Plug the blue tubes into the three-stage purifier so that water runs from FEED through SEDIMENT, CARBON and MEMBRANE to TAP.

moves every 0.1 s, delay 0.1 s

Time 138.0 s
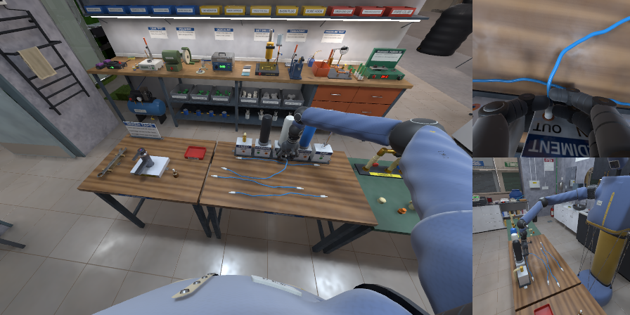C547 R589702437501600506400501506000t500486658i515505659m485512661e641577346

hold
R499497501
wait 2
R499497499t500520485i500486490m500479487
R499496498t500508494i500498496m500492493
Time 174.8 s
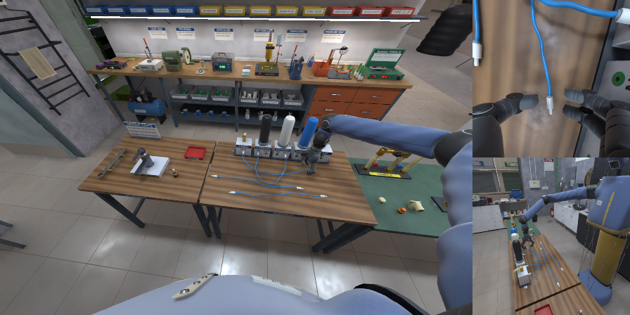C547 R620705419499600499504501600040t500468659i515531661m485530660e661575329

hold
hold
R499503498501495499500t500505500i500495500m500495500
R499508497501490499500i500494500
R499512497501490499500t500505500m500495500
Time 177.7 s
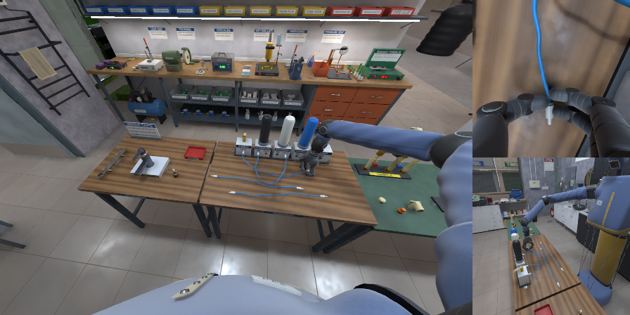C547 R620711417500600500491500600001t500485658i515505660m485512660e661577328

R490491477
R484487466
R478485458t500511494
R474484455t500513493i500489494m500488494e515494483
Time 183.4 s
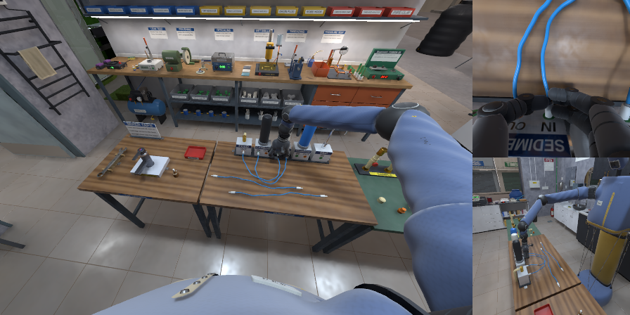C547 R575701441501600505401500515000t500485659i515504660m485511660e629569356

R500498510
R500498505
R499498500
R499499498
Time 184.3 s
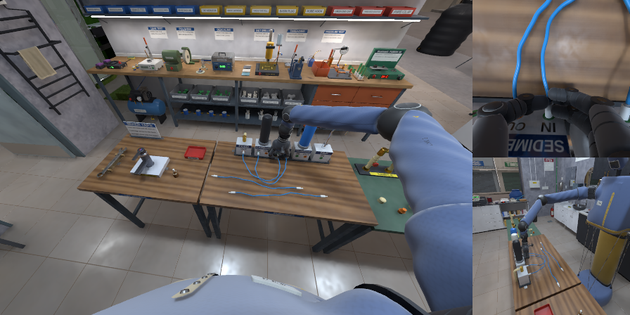C547 R574701439500600505401500515000t500485659i515504660m485511660e631569354

hold
R499498501
hold
Rt500524483
Ri500482488
R499498500t500515489i500492493m500489492
R499497498t500497497i500511499m500506498
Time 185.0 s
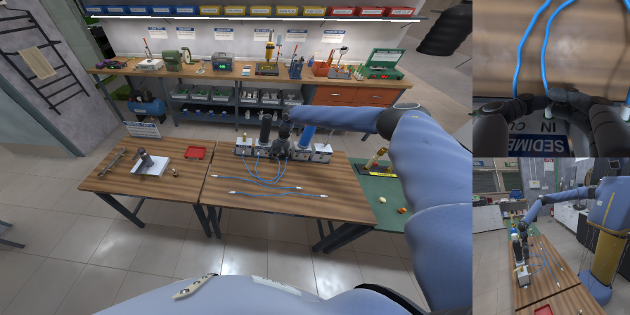C547 R574701440500600505401500515000t500485659i515504660m485511660e630569355

R499492496t500485500i500525500m500517499
R499486492t500482502i500525500m500519500
R501479484503502500500t500485503i500519501m500516502e517490491
R503478477506505500500t500494501i500507500m500507501e528490483
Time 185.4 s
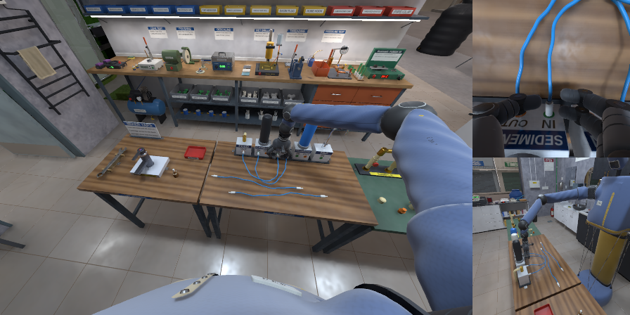C547 R574698437501600506401500516034t500470660i515527660m485526659e632568353

R505481475509509500500e533495478
R504488476511512501500t500501499e534501475
R504491478511513502500t500501499e530503476
R504493478510514503500t500501499
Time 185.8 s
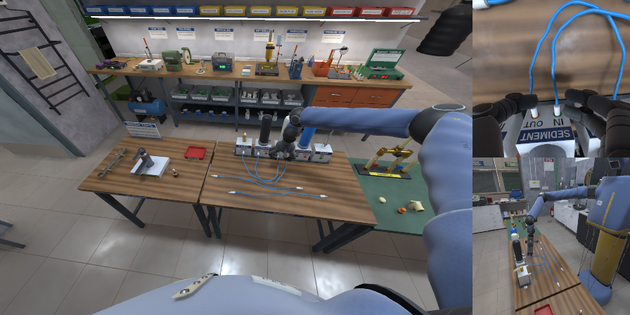C547 R576691428502598520405496530041t500467659i515531660m485530660e646565345

R504495478510515503500
R504496478509516504500
R504496478508516505500
R505497479507516505500
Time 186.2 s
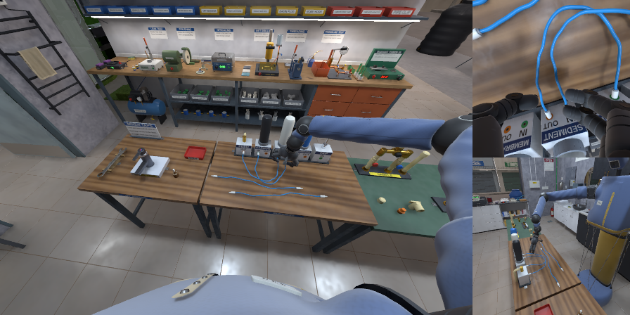C547 R579689418503594535416484552040t500468659i515531660m485530660e660568333

R505498478506516505500
R505499479505516506500e514504483
R506499479503517506500e512504485
R505500480502517506500e513506485
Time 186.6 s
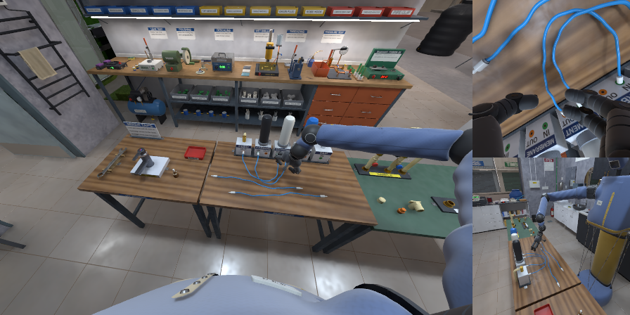C547 R581689411505591540431474567040t500468659i515531660m485530660e665569327

R505501480501516507500e510507485
R506502480499516507500e509505487
R507502481498516507500
R506502481497517507500
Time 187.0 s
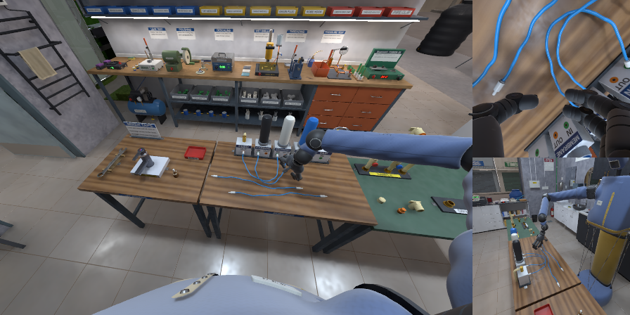C547 R585690402505592539455467583040t500468659i515531660m485530660e670572320

R506503481495517506500
R506504482494516506500
R507505484492515506500
R508505484491515505500
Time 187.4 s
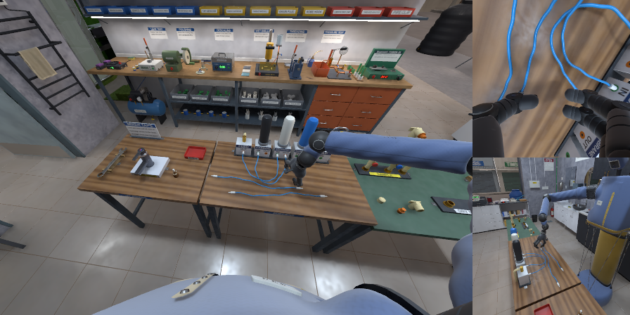C547 R588692395505595531477470593040t500468659i515531660m485530660e671573318

R507506485490515504500e500500501
R507508485489514504500e498502502
R508511487488514504500e498503502
R508513488488513504500
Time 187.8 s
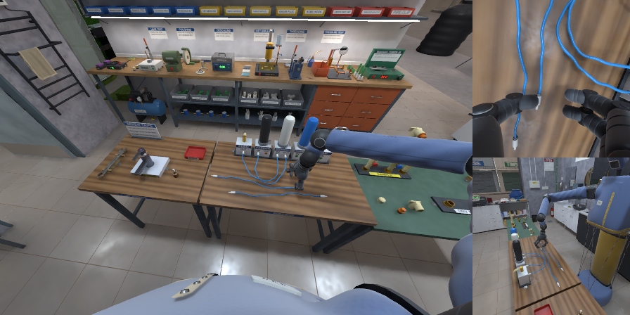C547 R592697388503599514503486599040t500468659i515531660m485530660e671574318

R508513492490511503500
R507512496491509502500
R505510498494506501500
R503507500
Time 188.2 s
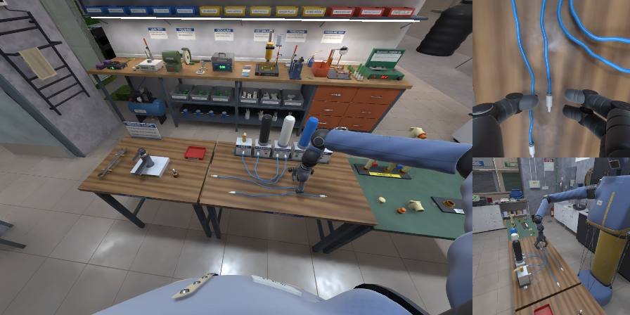C547 R595703385500600501516499599040t500468659i515531660m485530660e670576319

R501503499
R500500499500500500500
R499499499
hold
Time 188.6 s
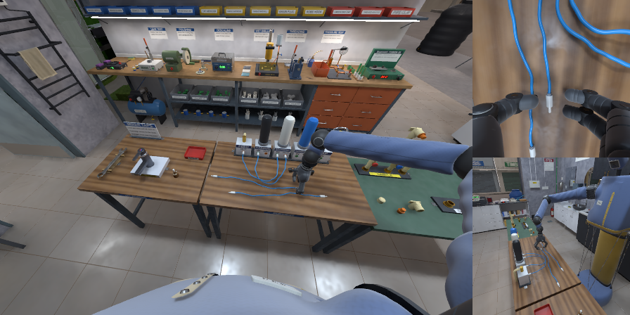C547 R596705385500600500517500599040t500468659i515531660m485530660e669577319

R499499499t500504500i500496500m500496500
R498503498500497500500t500505500i500495500m500495500
R496508497500494500500t500505500m500495500
R496512497500494500500t500503500i500495500m500495500
R497513497501496499500t500502500i500495500m500495500
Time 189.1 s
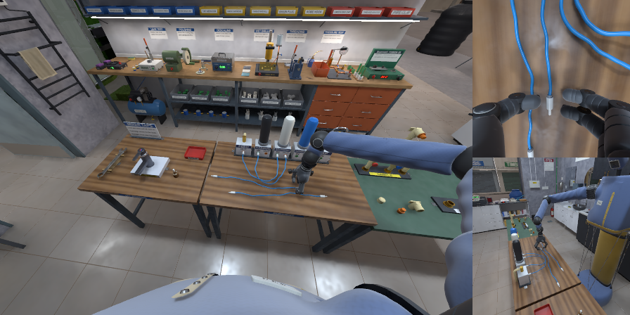C547 R595707385500600500512500599031t500473659i515526660m485526660e668579320

R498512498t500502500m500495500
R499509499500499500500t500503500i500495500m500495500
Rt500499500i500495500m500495500
R500503500m500495500
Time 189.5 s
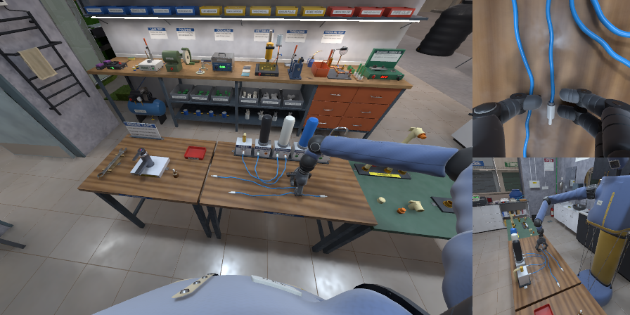C547 R594712384500600499508501600023t500474658i515521660m485520660e668581321

Ri500495500m500495500
Ri500495500m500495500
R500501499m500495500
Ri500495500m500495500
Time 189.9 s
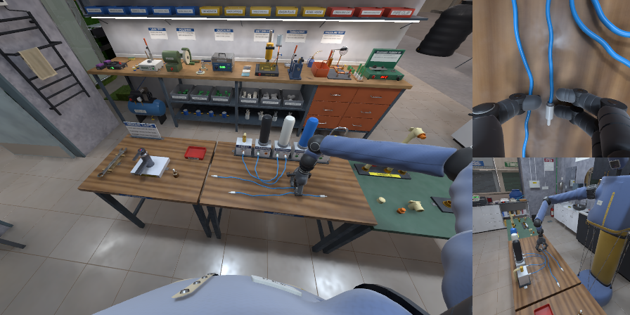C547 R595712385500600499508501600020t500473658i515516660m485515660e667581321

R500500499i500495500m500495500
R500499499m500495500e502497499
Ri500495500m500495500
Ri500495500m500495500
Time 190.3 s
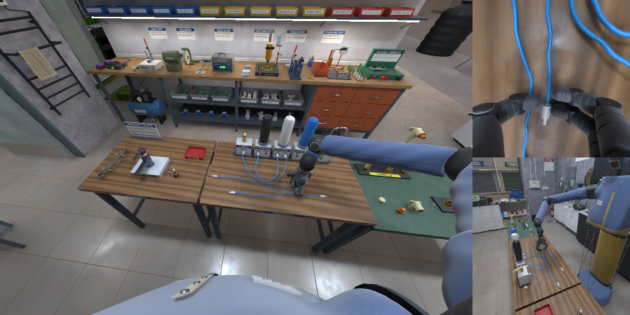C547 R594711385500600499508501600014t500473658i515510660m485509660e667580321

Ri500495500m500495500
Ri500495500
Rt500509498i500497498m500497498
Rt500519493i500491494m500490493
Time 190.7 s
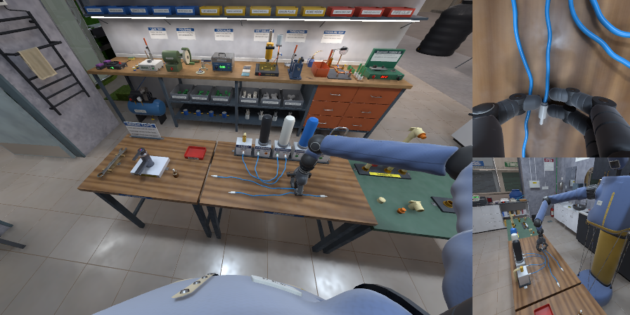C547 R594711385500600499509501600008t500473658i515504660m485503660e668580321

Rt500526487i500486490m500484489
Rt500526486i500484489m500482488
Ri500484490m500481488
Rt500525485
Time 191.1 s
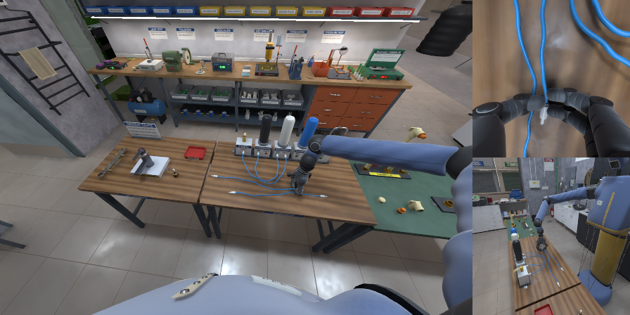C547 R595711385500600499508501600000t500480658i515501658m485504660e668580321

R500498500i500485490
R500493501
R500488502501498500500
R500482503501493500500t500524485m500481488
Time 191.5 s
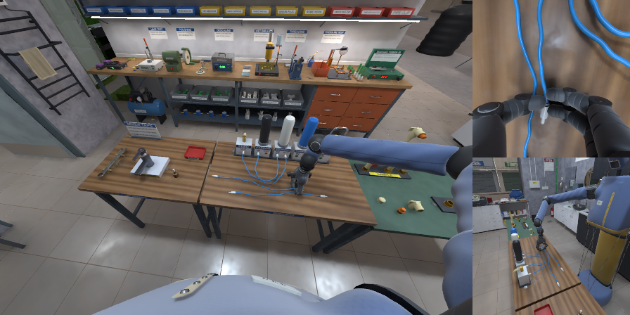C547 R595710385500600500508500600000t500481659i515501659m485504660e668579320

R501480505501489500500t500521487i500487491m500483489
R502479508501485500500t500518490i500490493m500486491
R502481510500482500500t500515492i500492495m500489493
R502483512500481499500t500514493i500493496m500489494
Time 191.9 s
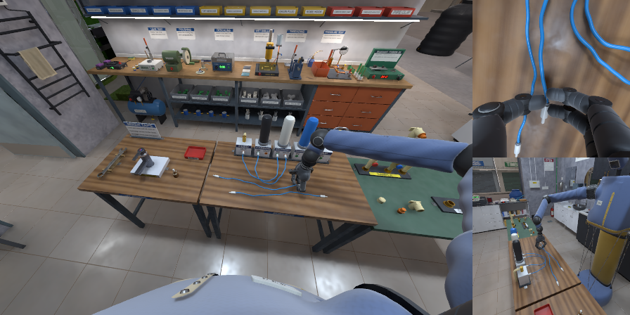C547 R596702388500600501490499599000t500481659i515501659m485505661e669574321

R503487512500482499500t500516491i500491494m500487492e497491506
R503488513501482499500t500518489i500489492m500485491e498490505
R503490513501481500500t500516491i500491494m500487493e498493504
R503492513501482500500t500514492i500492495m500489493e497494505
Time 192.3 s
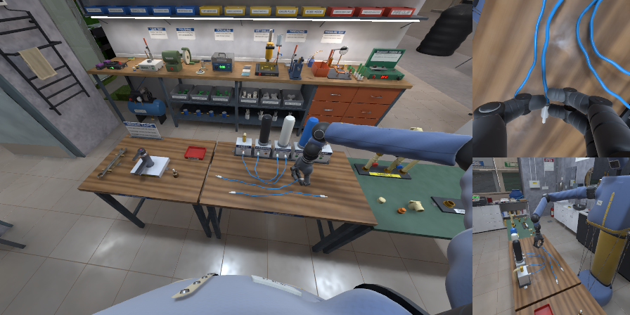C547 R597697394500600502463499593000t500481660i515501660m485505661e668570323

R504493514501482499500t500515491i500492494m500488492
R503494514501482499500
R503496514501482499500t500514492m500489493
R504496514501482499500t500515491m500488493
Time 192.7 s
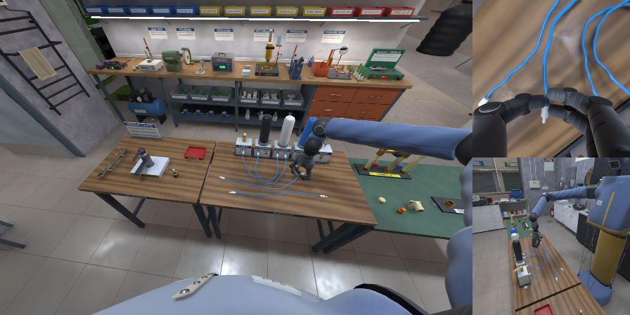C547 R599695400500600503439498579000t500481660i515502660m485505661e666568325

R503497513501482499500t500514493i500492495
R503498514501482499500t500514492
R503500515501481499500
R503500515501482499500t500516490i500490493m500487492e492495510
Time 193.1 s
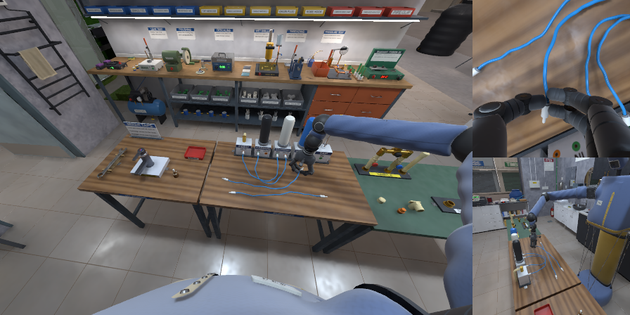C547 R601695406500600504421498562000t500481660i515502660m485505661e665567327

R502500515501482499500t500514492i500492495m500489493e491495511
R503500515501481499500
R503503514500482499500
R504503517501482499500
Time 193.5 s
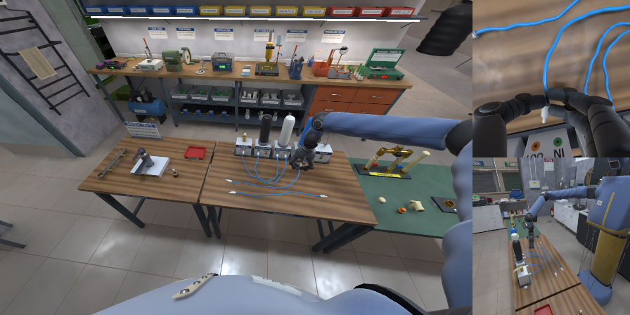C547 R602695413500600504407499538000t500481660i515502660m485505661e662565331

R502503518501482499500
R502504517501483498500
R502505516501486498500
R502504513501489499500
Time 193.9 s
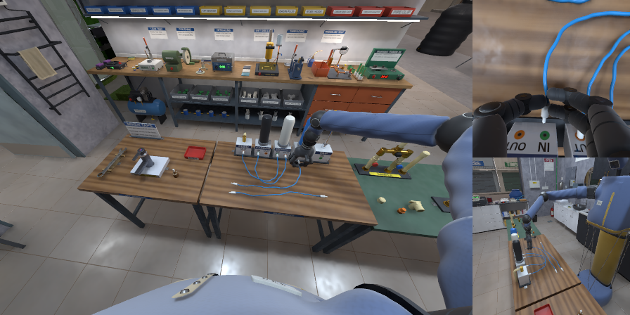C547 R604698421501600505400500509000t500481660i515502660m485505661e656565336

R501502510501493500500
R501501507
R499501504
hold
